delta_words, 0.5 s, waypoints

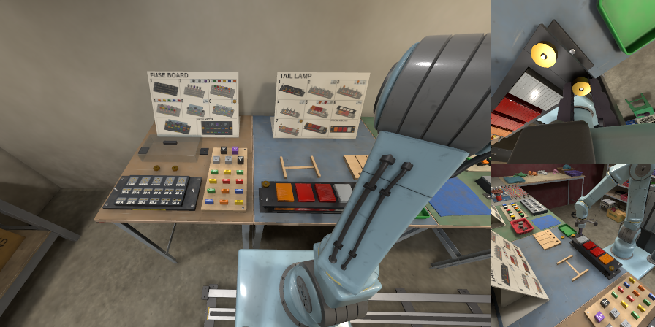R 398 501 283, -1 100 0, 85 1 -53, 23. Base. Camera 575, 0 76 66, 100 0 0

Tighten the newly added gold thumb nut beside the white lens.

R right 13 down 1 away 6 tipnear 1 cw 68 close 9 B500500500
